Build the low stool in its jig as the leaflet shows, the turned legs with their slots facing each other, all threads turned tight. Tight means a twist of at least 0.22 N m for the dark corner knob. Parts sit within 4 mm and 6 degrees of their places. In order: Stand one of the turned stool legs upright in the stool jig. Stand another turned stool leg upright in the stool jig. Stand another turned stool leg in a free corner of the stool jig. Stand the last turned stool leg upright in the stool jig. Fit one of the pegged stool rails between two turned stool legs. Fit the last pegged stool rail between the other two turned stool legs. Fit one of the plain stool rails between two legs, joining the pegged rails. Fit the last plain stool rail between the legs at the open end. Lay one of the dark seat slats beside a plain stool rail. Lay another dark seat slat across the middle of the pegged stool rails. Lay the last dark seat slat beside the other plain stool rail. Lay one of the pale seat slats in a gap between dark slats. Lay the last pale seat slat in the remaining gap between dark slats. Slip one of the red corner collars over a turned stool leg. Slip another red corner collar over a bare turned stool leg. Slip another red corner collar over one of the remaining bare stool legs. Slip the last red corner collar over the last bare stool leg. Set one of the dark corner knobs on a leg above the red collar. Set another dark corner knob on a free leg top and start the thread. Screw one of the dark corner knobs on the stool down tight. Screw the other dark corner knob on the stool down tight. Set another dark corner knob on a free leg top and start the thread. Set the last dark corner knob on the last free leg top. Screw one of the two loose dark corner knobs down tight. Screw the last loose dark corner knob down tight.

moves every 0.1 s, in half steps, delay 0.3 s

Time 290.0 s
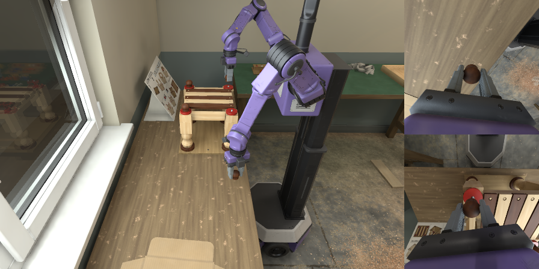C537 R537655585500600500520500402037e578578655 L536707452500600500595500533036e564573443

hold
hold
hold
R500500500
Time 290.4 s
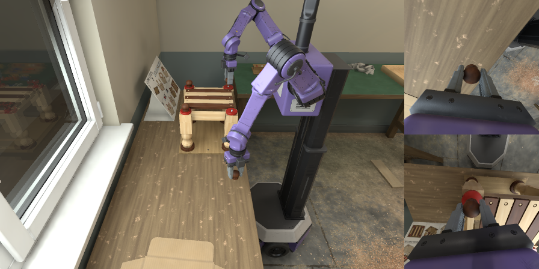C537 R537658584500600500524500403037e576579655 L536707452500600500595500533036e564573443

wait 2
R499508497
R498516496
R498520496
R498518499
hold
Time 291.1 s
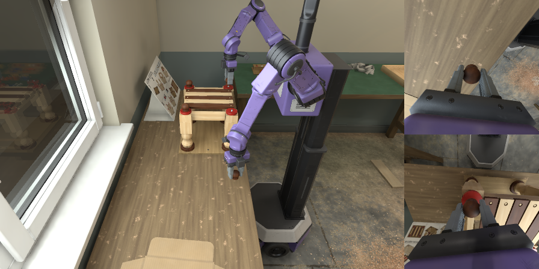C537 R537659584500600500523500403037e576579655 L536707452500600500595500533036e564573443

hold
hold
hold
L497486517500506500500
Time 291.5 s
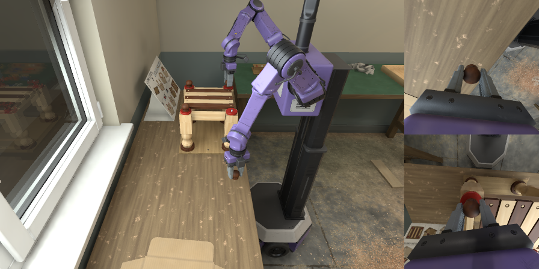C537 R537661584500600500523500403037e574579654 L536707452500600500595500533036e564573443

L494472536500514500500
L492450563499524502500
L491434584500532500500e529460525
L490422597500538500500e539458521
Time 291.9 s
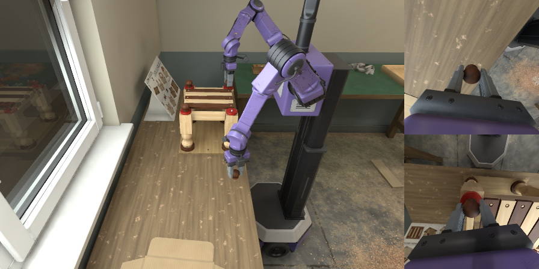C537 R537661584500600500523500403037e574579654 L536706453500600500595500531036e564573443

L492414603500540500500e544462513
L492410603500540500500e543466510
L493408601500538500500e544472505
L495406600500536500500e542476504
